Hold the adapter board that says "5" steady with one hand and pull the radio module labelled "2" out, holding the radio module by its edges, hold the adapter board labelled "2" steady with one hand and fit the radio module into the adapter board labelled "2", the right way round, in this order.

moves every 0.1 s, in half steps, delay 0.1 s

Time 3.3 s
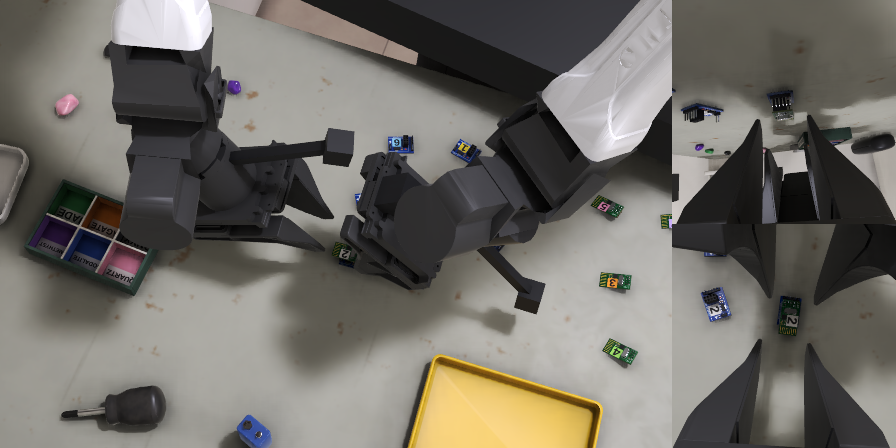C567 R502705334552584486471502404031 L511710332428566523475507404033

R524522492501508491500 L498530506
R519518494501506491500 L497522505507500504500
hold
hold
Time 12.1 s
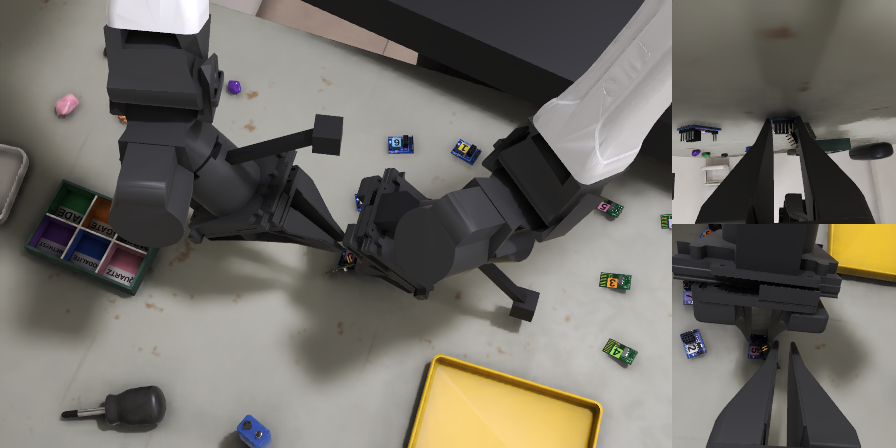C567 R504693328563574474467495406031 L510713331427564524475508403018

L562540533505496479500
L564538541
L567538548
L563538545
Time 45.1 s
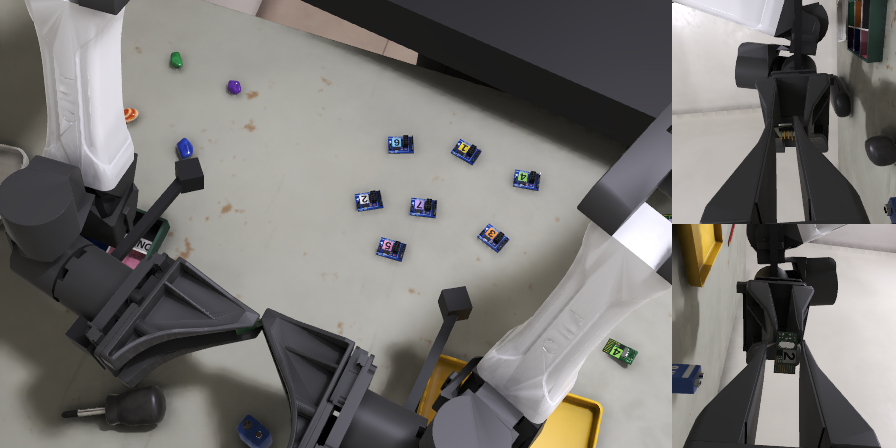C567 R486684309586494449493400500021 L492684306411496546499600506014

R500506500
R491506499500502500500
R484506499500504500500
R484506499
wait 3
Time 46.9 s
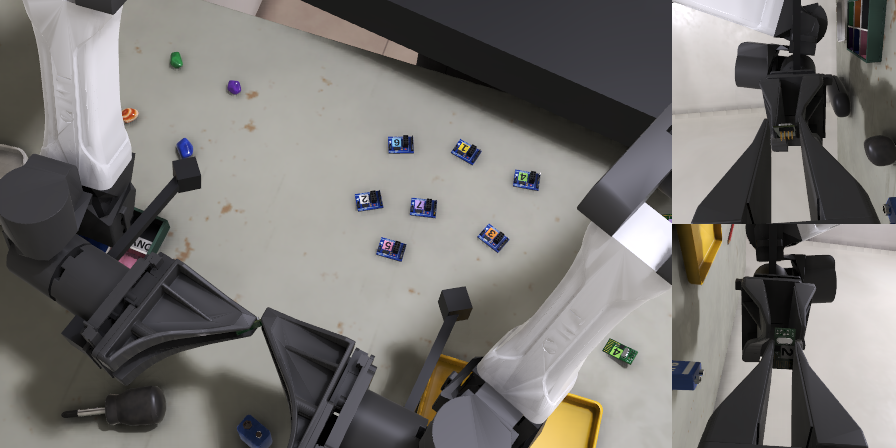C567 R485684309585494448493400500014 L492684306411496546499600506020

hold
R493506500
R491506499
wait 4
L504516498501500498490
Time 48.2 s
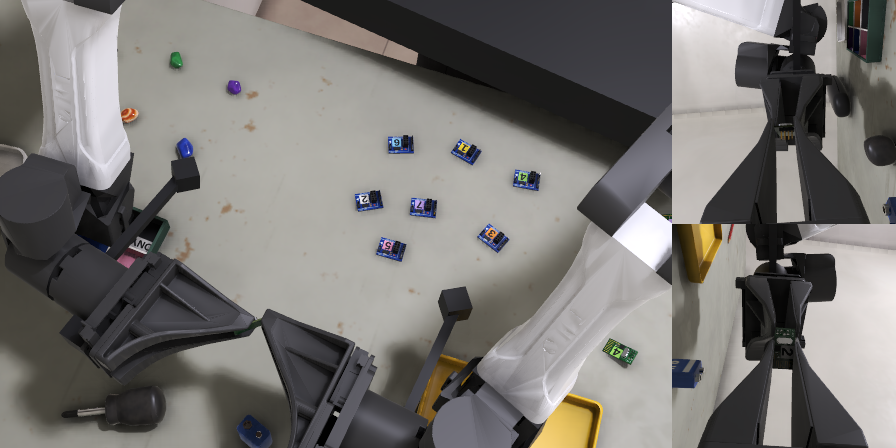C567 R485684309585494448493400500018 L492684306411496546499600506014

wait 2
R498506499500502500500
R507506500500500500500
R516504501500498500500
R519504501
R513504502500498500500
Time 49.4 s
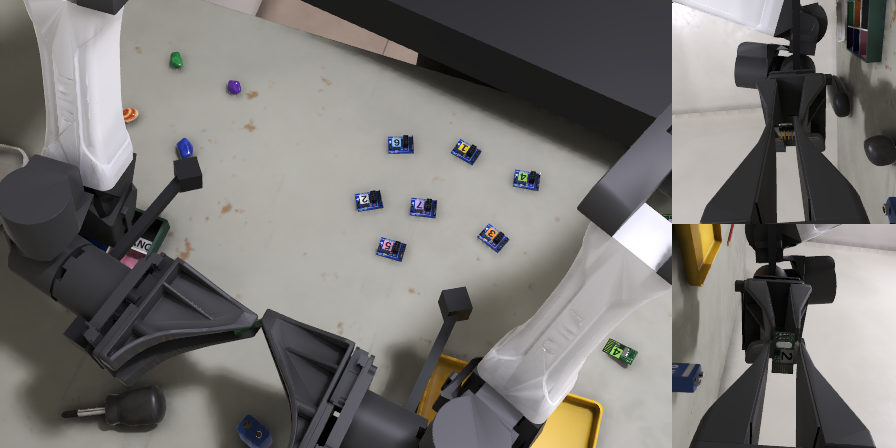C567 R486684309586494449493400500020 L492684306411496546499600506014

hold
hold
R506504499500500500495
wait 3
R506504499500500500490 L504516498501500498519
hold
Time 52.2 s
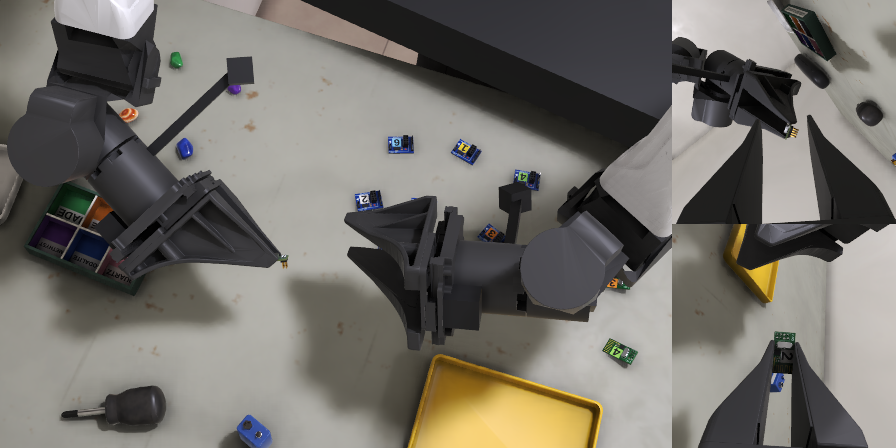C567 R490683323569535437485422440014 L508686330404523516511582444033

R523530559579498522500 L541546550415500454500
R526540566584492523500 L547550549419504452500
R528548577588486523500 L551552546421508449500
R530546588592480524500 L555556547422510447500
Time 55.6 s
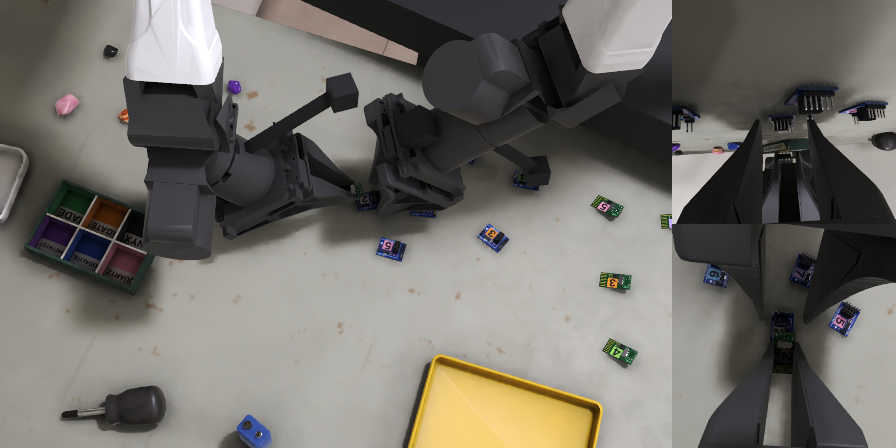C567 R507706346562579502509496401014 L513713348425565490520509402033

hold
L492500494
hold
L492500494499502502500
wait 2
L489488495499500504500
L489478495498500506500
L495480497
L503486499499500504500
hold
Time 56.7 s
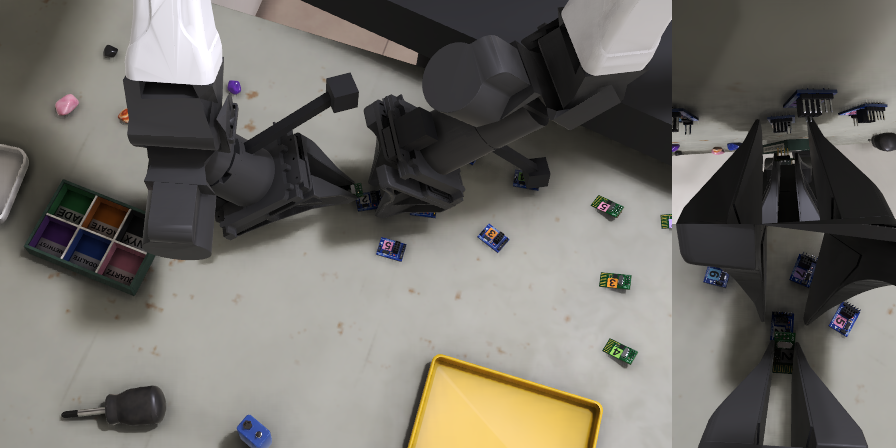C567 R507706346562579503509496401014 L513713348424565490520509402033

L507494500499500502500
L509506501501500498500
L512518501502500494500
L512520501
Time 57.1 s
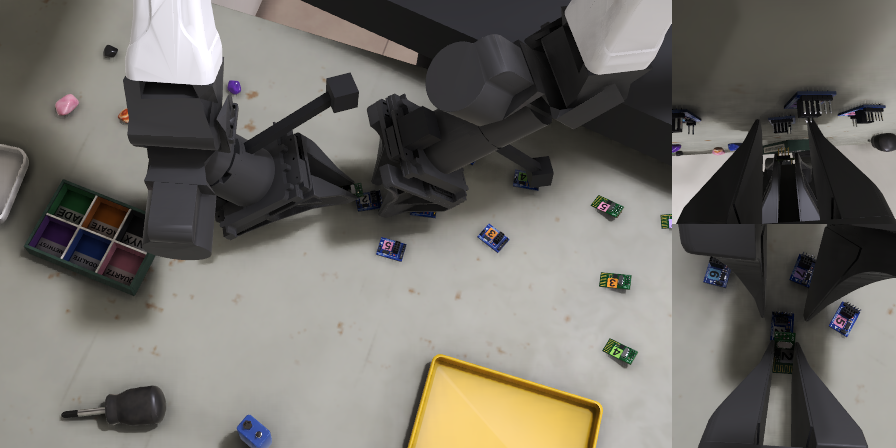C567 R507706346562579503509496401014 L514713348425565491520509402033

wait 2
L497496498499500502500
L485476494496500509500
L483472493
L485476494
L493494496498500503500
L504514498499500497500
L507520500501500496500
hold
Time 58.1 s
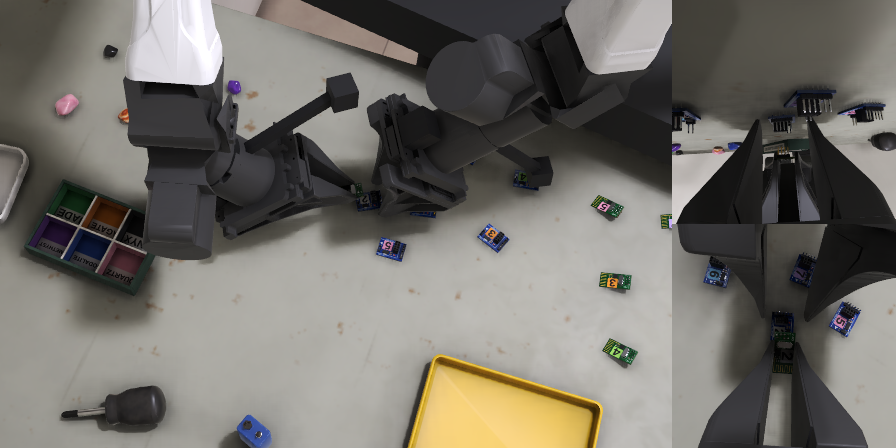C567 R507706346562579503509496401014 L514713348425565491520509402033

hold
R503514507504500501500 L524528504502500489480
R502510504502500501500 L539538507504498483500
R507512500501498498500 L543540505503498481500
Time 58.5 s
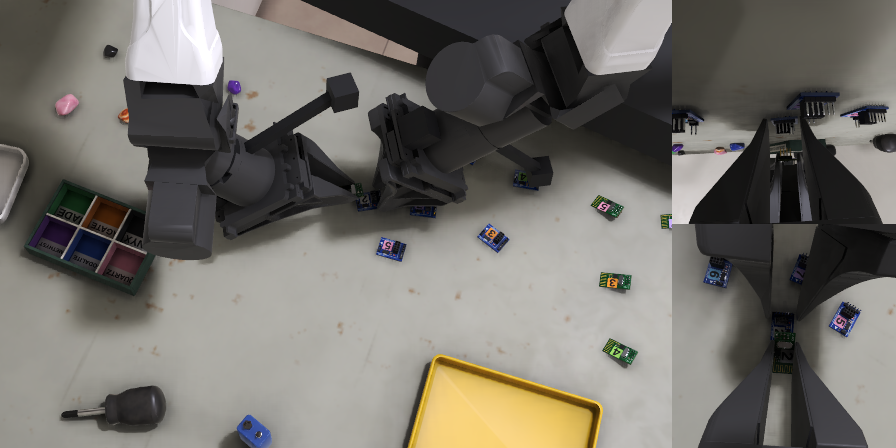C567 R507706346562579503509496401014 L514713348425565491519509402018

R512514496499494494500 L544540506
R515514496
R516514494 L543540505503498481494
R513510495497494493500
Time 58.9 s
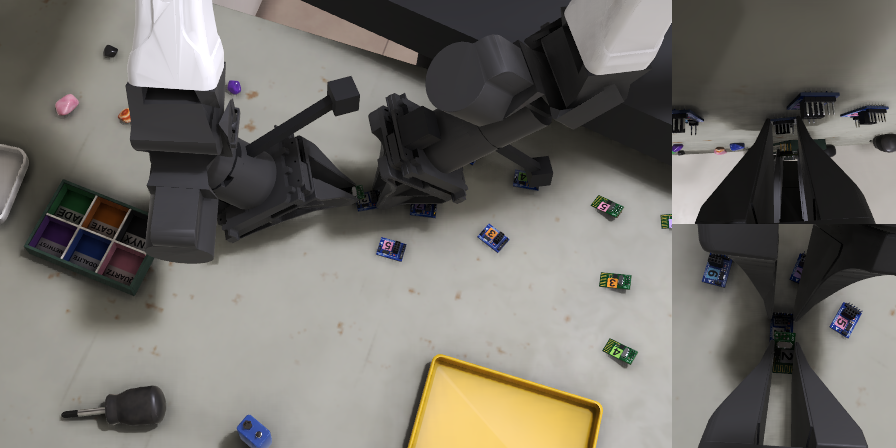C567 R508708346562578504511496401014 L514713348425565491519509402018

hold
hold
hold
hold
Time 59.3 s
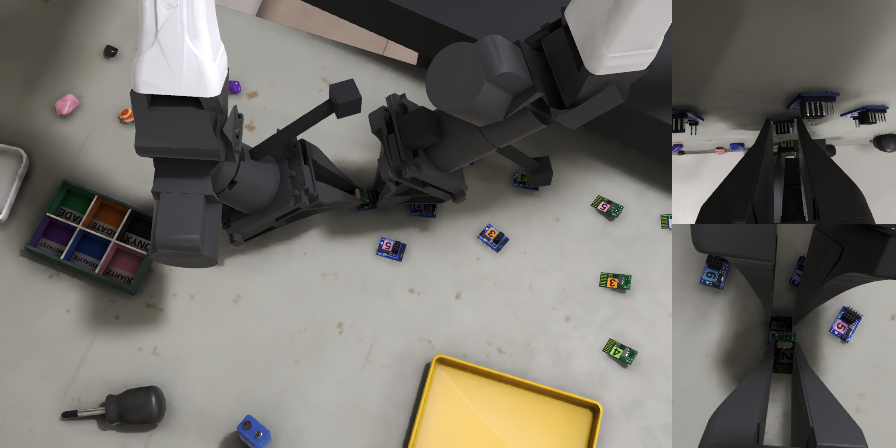C567 R509708346563578504512495401014 L514713348425565491519509402018

R506504502505498496500
R507504504511496495500
R505504506
R507502507
R516496508505498496500
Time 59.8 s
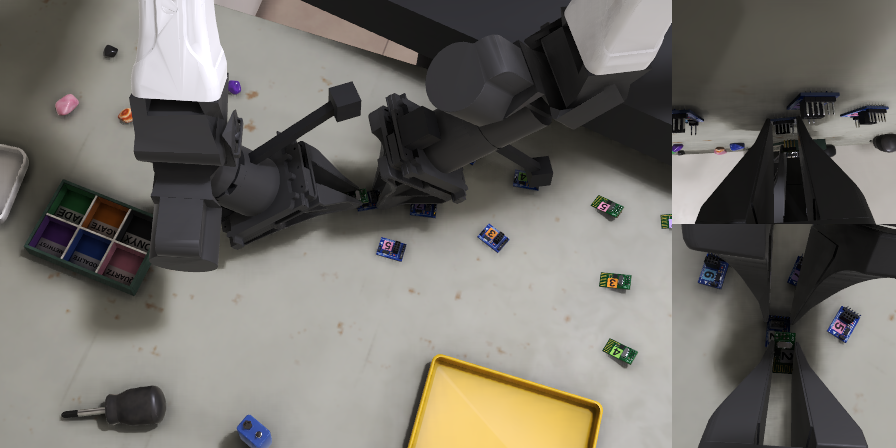C567 R509708345563577506512497401014 L514713348425565491519509402018

R524488504501500496500
R524488500
hold
hold
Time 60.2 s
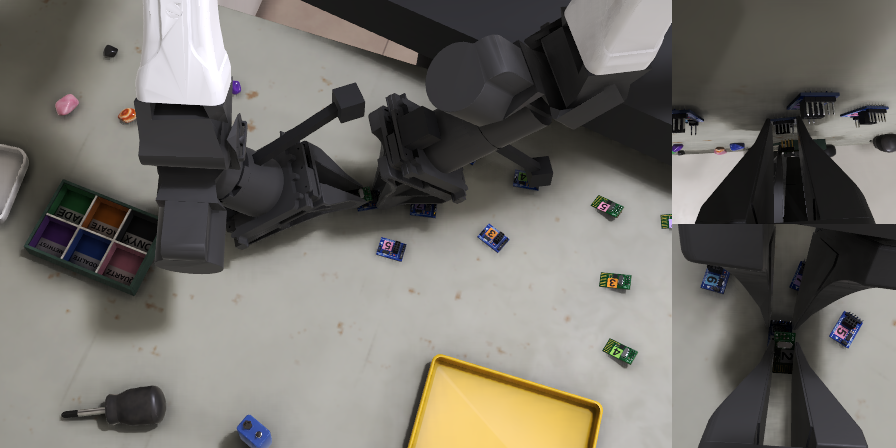C567 R511708346563577507513498401014 L514713348425565491519509402018

hold
hold
R506496502499502497500
R505502503501504498500
R504504505
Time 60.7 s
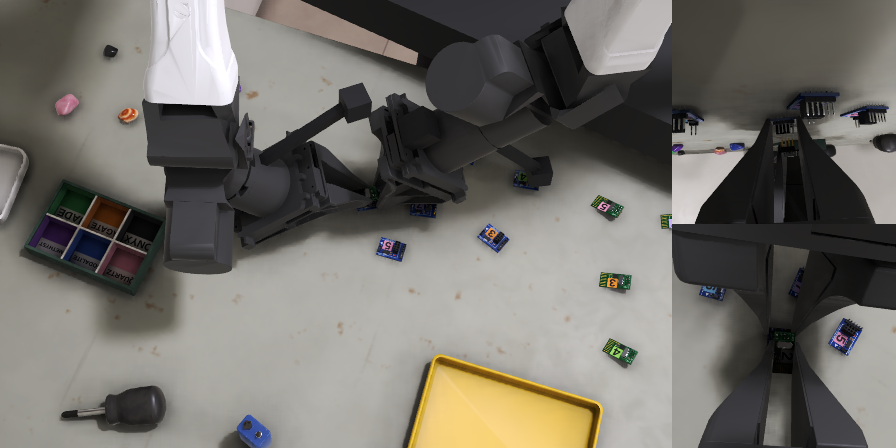C567 R511708346563577507513498401014 L514713348425565491519509402018

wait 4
R495528511503500509500
R484556520508498520500
R474580531510496528500
R463600540514494536500
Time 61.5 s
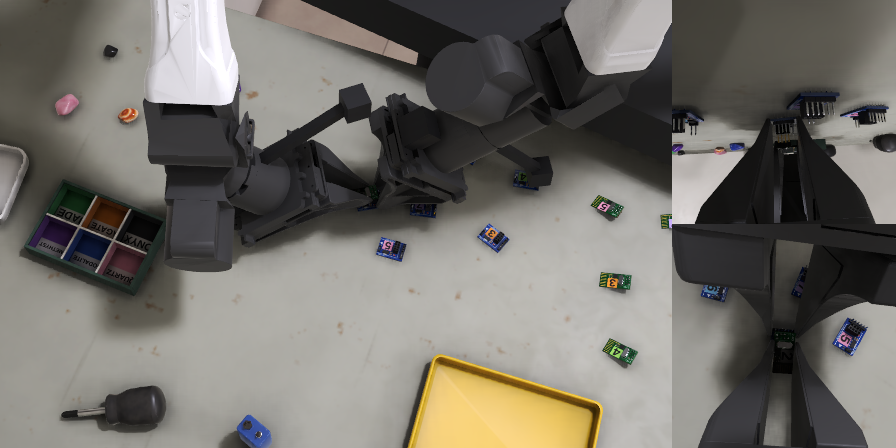C567 R511709347563577507512499401014 L514713348425565491519509402018

R453618548514492543500
R444632554517490550500
R433648563518488558500
R423664571520486567500
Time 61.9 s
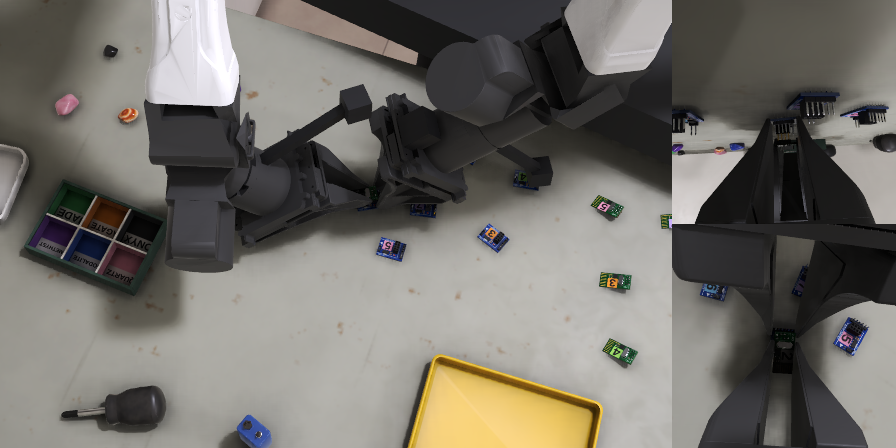C567 R511711347562578507512499401014 L514713348425565491519509402018

R413678579521484572500
R404688585524484579500
R403684586
R408678582522484578500
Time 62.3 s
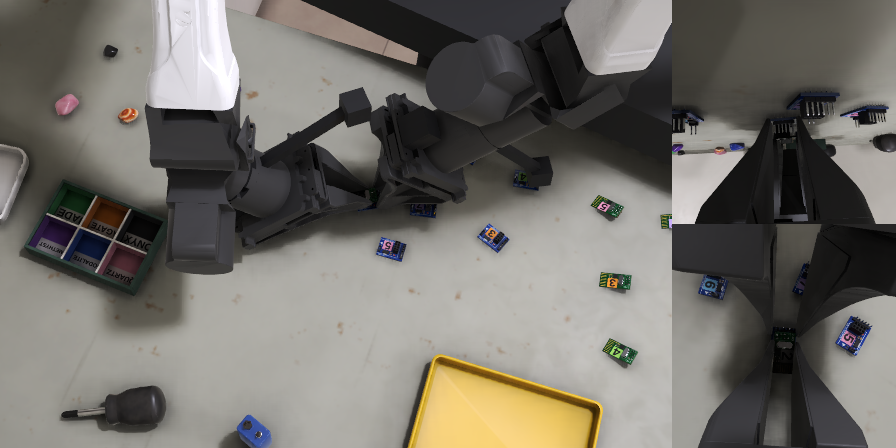C567 R511710347563577507511499401014 L514713348425565491519509402018

R429644565519488561500
R453606548514492541500
R473568530510496524500
R489536517506498509500
R493530514505500506500
R494530513
hold
R493534514
R491532513 L546542507505498479500
R496516507502500504500 L565558511506498470500
R500496500499500497500 L585574517509498462500
R506474492497502491500 L594582518509498458500
R510456485495502487500 L597584520509498455500
R513454485494502484500 L597586520
R512460486495502487500 L593582520509498458500
R503484492496500495500 L572564515508498467500
R496510499499500504500 L550546512506498477500
R493514500 L545542511505498479500
R492514502 L544542510
L545542509
hold
R494512501499498504516 L543538508503498481513
R494508501501500503500 L523520501502498489500
R497502501500500500500 L502500501503502499500
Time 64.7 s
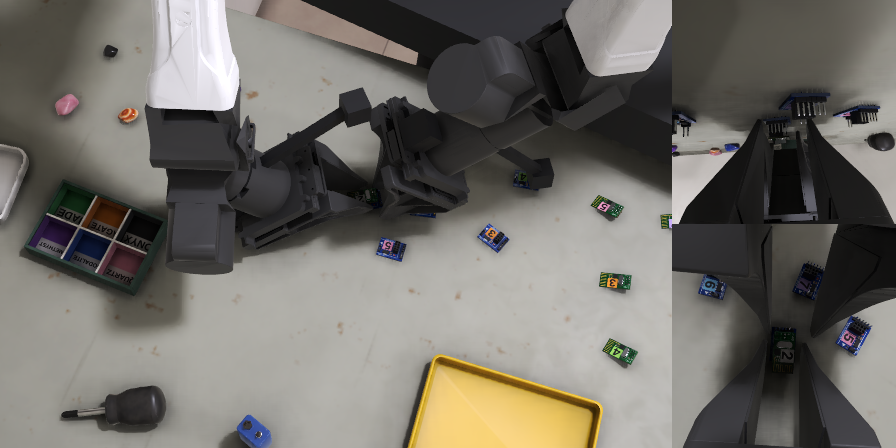C567 R511710347563577507512500401030 L514713348425565490520508402031

L497494501502502501500
R497498498 L499492502
R486476493497500501500 L505478506
R473448486494500501500 L516456508501502498500
R455414481493500503500 L532422510501504498500
R439380476 L548396511
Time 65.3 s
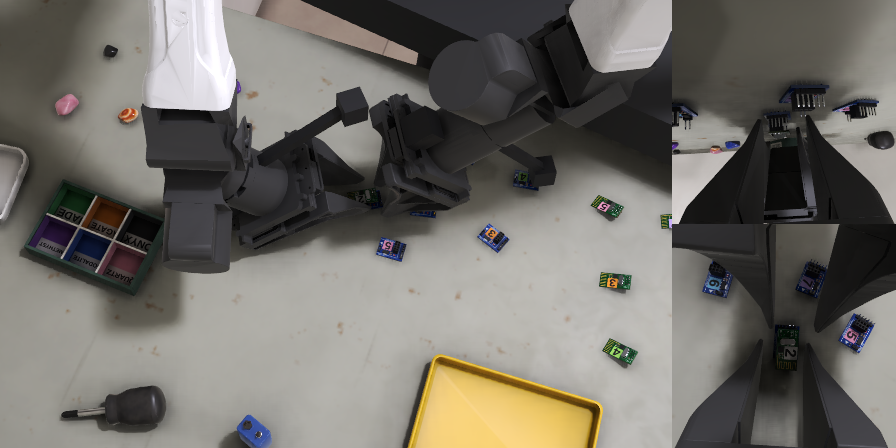C567 R508708347563577508511501401030 L515709347424564490520508402031

R424358473491498503500 L563388514
R415354479 L577400518
R424378494 L584432518
R439408512 L583466520
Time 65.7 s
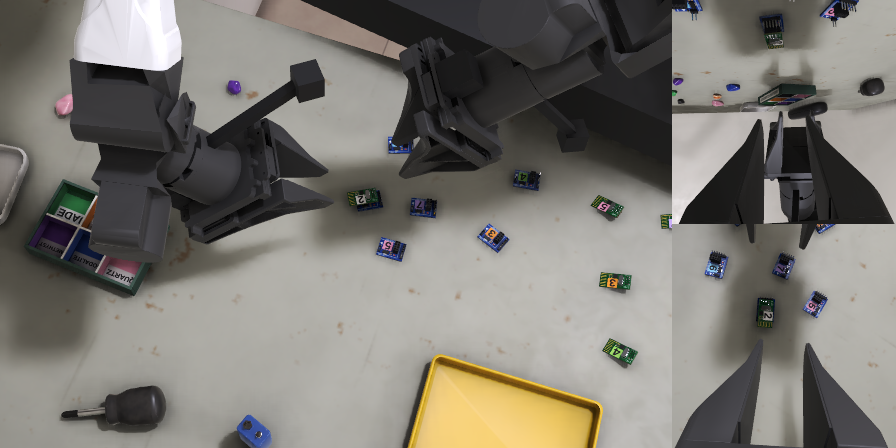C567 R497690340563578501509494401030 L519687348419558489519508402031

R464440524 L571500519
hold
hold
hold
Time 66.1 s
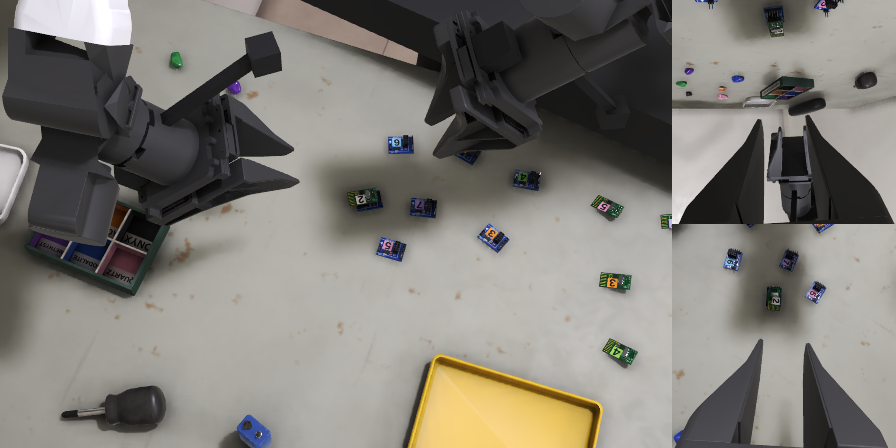C567 R493684343563577506510499401030 L526686350423563490519508402031

L521514505
hold
hold
hold
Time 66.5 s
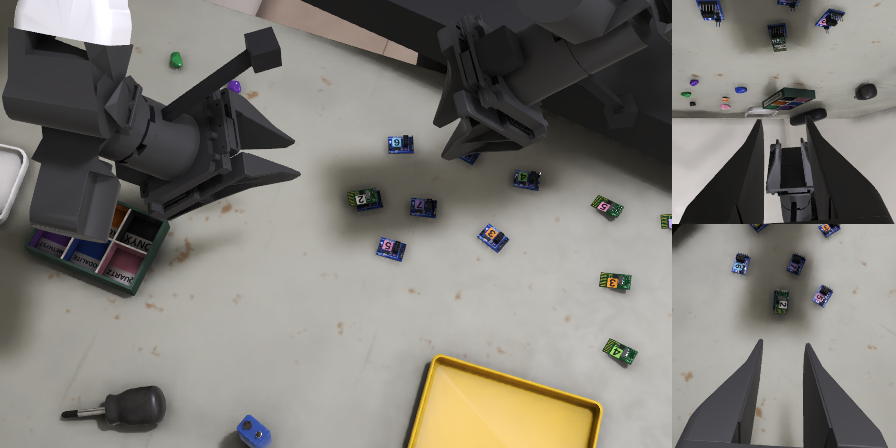C567 R493684343564577507511500401030 L527686350424564491519509402031

hold
hold
hold
hold
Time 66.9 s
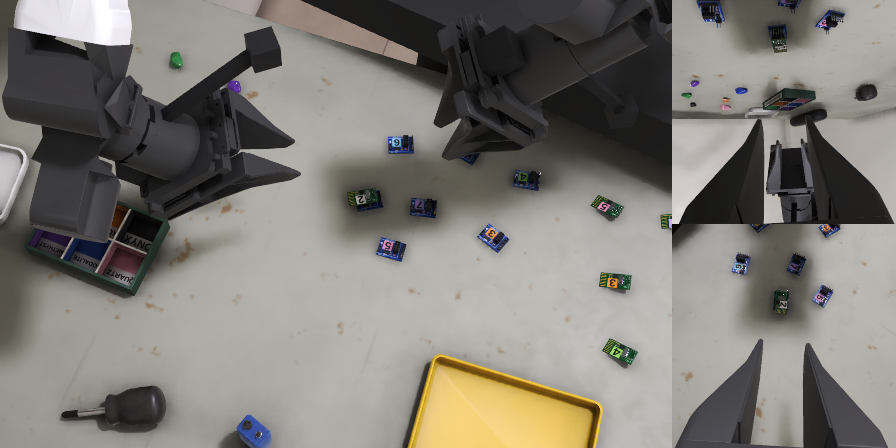C567 R493684343564577507511500401030 L527686350424565491519509402031

hold
hold
hold
hold
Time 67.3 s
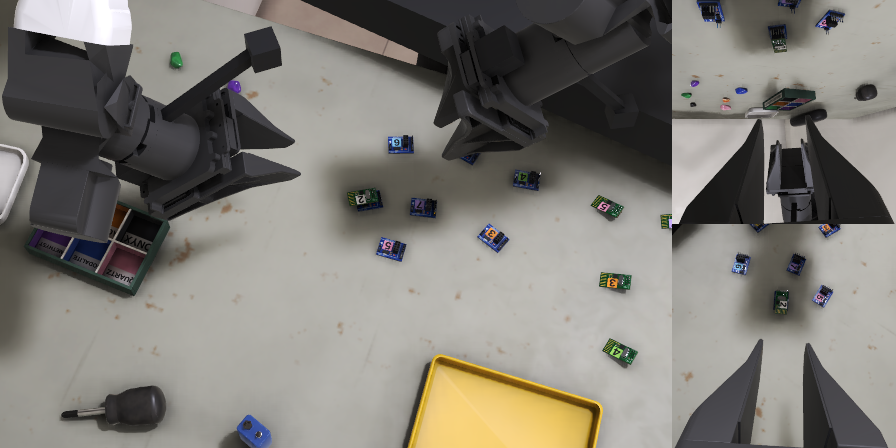C567 R493684343564577507511500401030 L527686350424565491519509402031

done
